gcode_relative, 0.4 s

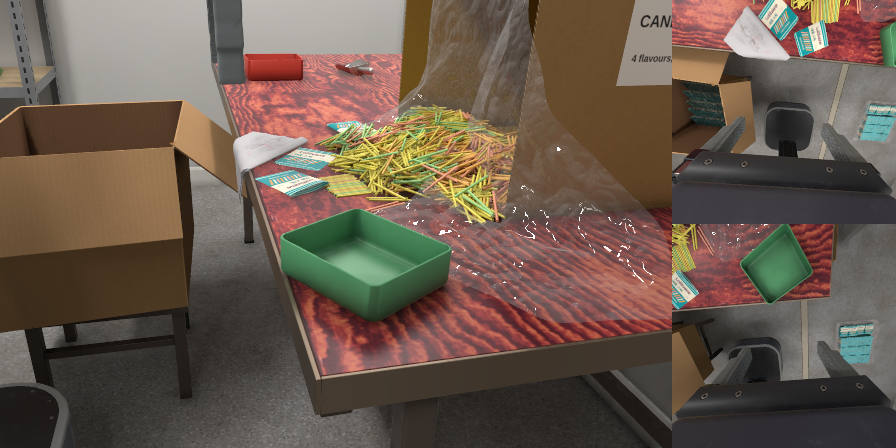R 545 -311 243, 2 0 -100, 1 -100 0, 95. L 482 87 313, 0 0 -100, 0 -100 0, 110. Camera 510 -852 327, 23 88 -41, 97 -24 3

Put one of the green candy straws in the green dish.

T1 G91 G1 X45.9 Y60.6 Z-25.2 A-0.5 B-5.5 C2.3 S44.1
